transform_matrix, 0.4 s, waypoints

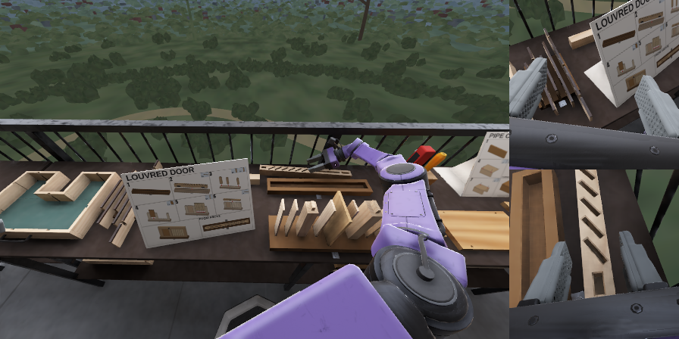R 551 -520 878, 39 72 -57, 88 -48 0, 52. L 490 397 1178, 52 -69 -49, -84 -53 -15, 94. Base. Camera 123 -32 1482, 62 -27 -73, -40 -92 0
right matrix: 0.273 0.878 0.394 0.551 0.506 -0.479 0.717 -0.520 0.818 0.003 -0.575 0.878; gripper: 0.052
left matrix: 0.159 -0.837 0.524 0.490 -0.488 -0.528 -0.695 0.397 0.858 -0.146 -0.492 1.178; gripper: 0.094
base: 0.000 0.000 0.000

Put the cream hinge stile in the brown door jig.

right matrix: 0.274 0.877 0.395 0.562 0.506 -0.480 0.717 -0.495 0.818 0.004 -0.575 0.851
left matrix: 0.159 -0.837 0.524 0.489 -0.488 -0.528 -0.695 0.396 0.858 -0.146 -0.492 1.178
